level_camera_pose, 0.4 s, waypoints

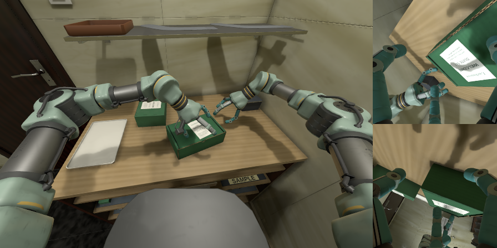R 183 425 537, -65 76 5, -1 6 -100, 99, tips 0 -60 146, 52 30 147, -43 31 148. L 74 369 374, 61 79 6, -79 61 -6, 121, tips 0 89 139, 51 -29 147, -51 -30 147. Base. Head 0 43. Camera 518, 0 69 73, 100 0 0
R546606384435576505499506400099t500500500i500500500m500500500 L519592343561579506421561494121t500500500i500500500m500500500 B500500500 E500500

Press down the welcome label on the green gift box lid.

R553595376435576505499506400104m491500499 L504582331561579506421562494104t500471508i501499500m499499500
